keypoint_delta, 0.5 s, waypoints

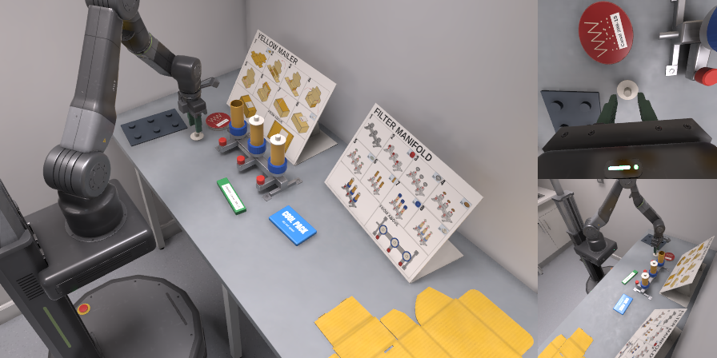R -251 1031 1277, 0 100 0, 59 0 -81, 36. Base. Camera 1087, 0 71 70, 100 0 0

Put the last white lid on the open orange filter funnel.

R501532499500499500500500500 B500500500
